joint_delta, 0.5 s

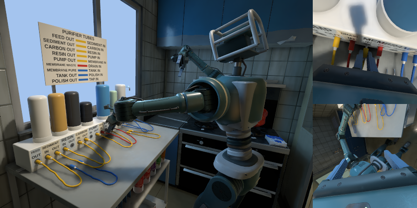R joints 104 25 -58 64 -48 107 -145, 451 -70 438, -32 65 -69, 35 -60 -72, 110. L joints 75 57 -85 87 56 -66 62, 590 387 43, 45 20 -87, 41 -91 0, 12. Torso joints 460. Base. Camera -293 778 431, 74 -64 -22, -65 -76 4

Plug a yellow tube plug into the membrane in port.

R500493497487497503494500 L497466506420496533462488 B499500500
